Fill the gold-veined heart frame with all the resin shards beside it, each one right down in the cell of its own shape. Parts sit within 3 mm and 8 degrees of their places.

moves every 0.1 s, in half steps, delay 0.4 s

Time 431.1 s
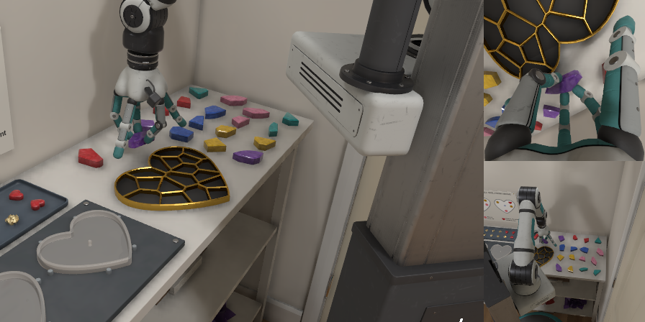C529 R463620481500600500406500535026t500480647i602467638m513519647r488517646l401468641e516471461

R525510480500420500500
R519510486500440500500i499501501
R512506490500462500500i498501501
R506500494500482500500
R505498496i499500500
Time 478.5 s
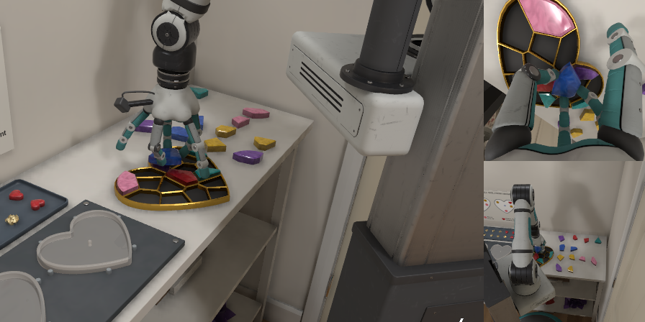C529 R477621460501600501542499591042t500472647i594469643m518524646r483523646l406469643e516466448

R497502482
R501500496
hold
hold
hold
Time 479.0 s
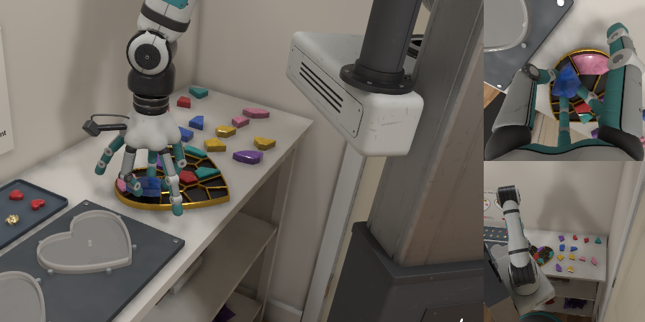C529 R472624440501600501556499583042t500472647i594469643m518524646r483523646l406469643e514468438

hold
R501498502
hold
hold
R503500501
Rm496496498r503497499l501500500
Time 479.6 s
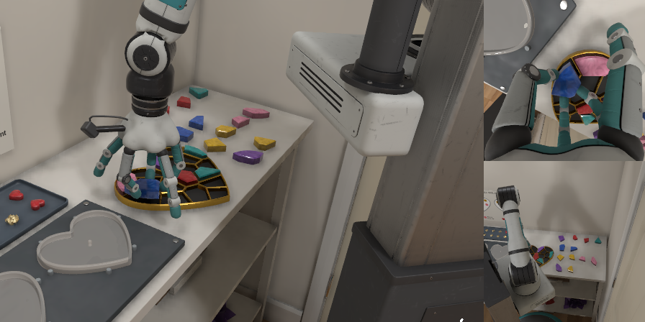C529 R472624440501600500556500583042t500472647i594469643m518524646r483523646l406469643e514468438

hold
R502504499501500502500
R503510501
R504514501
R503514501
R502508499
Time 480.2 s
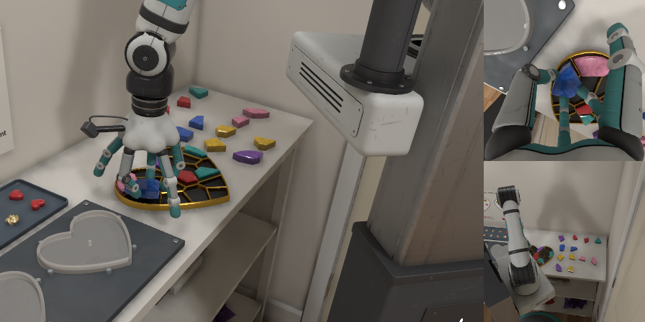C529 R472624440501600500556500583042t500473647i594469643m517525646r483523647l407469643e513468438

hold
hold
R502498499501498502500t500504499m497497499r503497499
R502500499t500501500m499499500r501499500
R502500499500498500500t500499500m501500500r500501500
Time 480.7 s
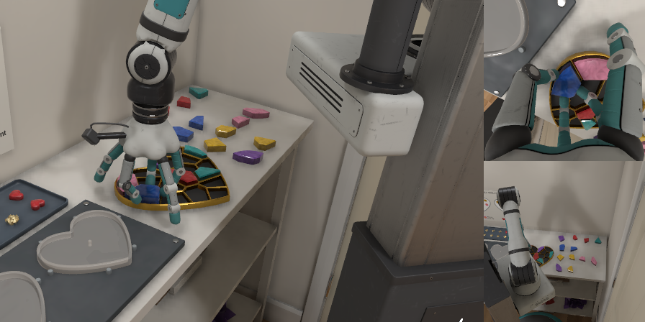C529 R472627441500600500555500583042t500473647i594469643m517525646r483523647l407469643e512470439

Rm501500500
R502498499m501501500r499501500
R502496499t500499500r499501500
Rt500497500m501503500r498503500
R503494501t500494500i506498496m502504500r497504500l493498496
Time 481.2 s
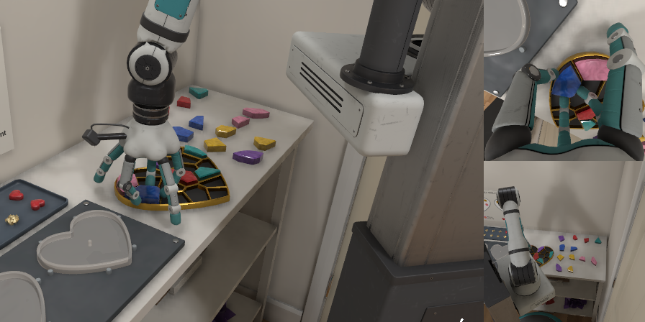C529 R472628440500600500554500584044t500471647i594469643m519525647r482524647l407469643e512471438

R503488503500498500500i512496492m502503500l489497494
R504480507500492500500i514496490m501501500l488497493
R514468525500476500500i512496491l490497493
R523462547500456500500i508498494l490497492
R534470569500438500500i505498496
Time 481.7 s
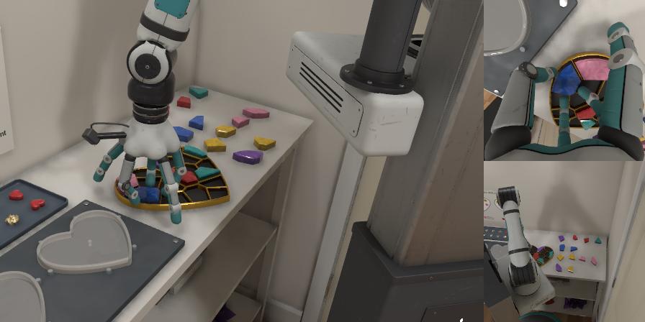C529 R472626441500600500554500584053t500466647i598468640m520529647r480528647l402468640e512470439

R540484584500426500500i503499497
R543492591500424500500
R543496591502424499500l499499499
R543498591502422499500
R543498591502422499500
